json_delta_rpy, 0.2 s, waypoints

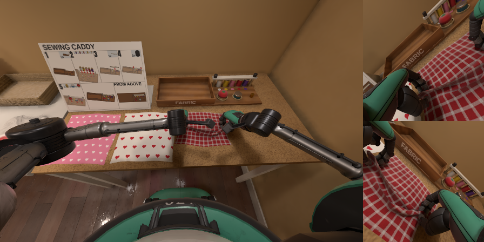R 408 -215 814, 0 0 -100, 98 18 0, 3, tips 16 43 120, 23 62 123, 6 60 123, -10 40 62, -21 40 56. L 422 -21 815, 1 1 -100, -100 9 -1, 13, tips 16 -36 122, 23 -65 124, 6 -64 123, -10 -40 64, -21 -40 58. Base. Camera 126 -3 1294, 57 -2 -82, -4 -100 0

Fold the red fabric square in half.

{"right": {"position": {"x": 0.2, "y": 0.0, "z": -0.3}, "grip": 0.11, "thumb": {"thumb_x": -1.0, "thumb_y": -7.2, "thumb_z": 3.1}, "index": {"index_x": 0.0, "index_y": 1.9, "index_z": 1.2}, "middle": {"middle_x": 0.0, "middle_y": 0.3, "middle_z": 0.8}, "ring": {"ring_x": 0.0, "ring_y": 0.0, "ring_z": -3.0}, "little": {"little_x": 0.2, "little_y": 0.0, "little_z": -1.3}}, "left": {"position": {"x": 0.1, "y": 0.0, "z": -0.8}, "grip": 0.31, "thumb": {"thumb_x": -0.7, "thumb_y": 11.7, "thumb_z": 2.3}, "index": {"index_x": 0.6, "index_y": -4.1, "index_z": 0.9}, "middle": {"middle_x": 0.6, "middle_y": -5.4, "middle_z": 1.8}, "ring": {"ring_x": -0.1, "ring_y": -0.2, "ring_z": 1.3}, "little": {"little_x": 0.0, "little_y": -0.1, "little_z": 1.1}}}
